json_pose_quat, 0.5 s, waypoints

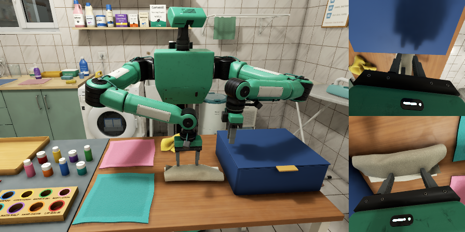R 528 -19 862, -1 0 -100, 1 -100 0, 70. L 542 155 983, -2 -1 -100, 99 -13 -2, 30. Base. Camera 1259 -113 1391, -92 5 -39, 6 100 0
{"right": {"position": [0.528, -0.019, 0.862], "rotation": [0.002, -1.000, -0.003, 0.004], "gripper": 0.070}, "left": {"position": [0.542, 0.155, 0.983], "rotation": [0.003, -0.753, -0.658, 0.008], "gripper": 0.030}, "base": [0.000, 0.000, 0.000]}

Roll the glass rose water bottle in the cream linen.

{"right": {"position": [0.528, -0.018, 0.857]}}
